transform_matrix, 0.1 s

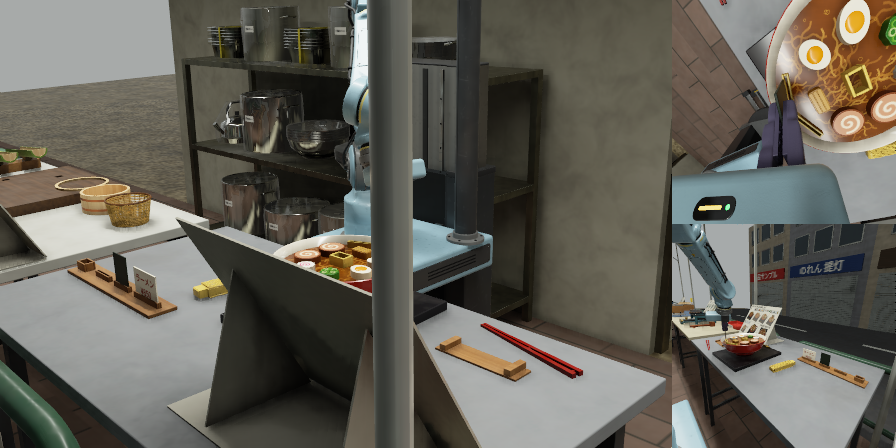R 394 375 168, 11 33 -94, 95 -31 0, 1. Base. Camera 1310 1266 540, -64 -71 -29, -74 67 -3
matrix: 0.288 0.951 0.110 0.394 0.893 -0.308 0.328 0.375 0.346 0.003 -0.938 0.168; gripper: 0.001
base: 0.000 0.000 0.000

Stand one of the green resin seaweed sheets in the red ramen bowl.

matrix: 0.292 0.951 0.098 0.396 0.905 -0.308 0.293 0.377 0.309 0.003 -0.951 0.167; gripper: 0.000
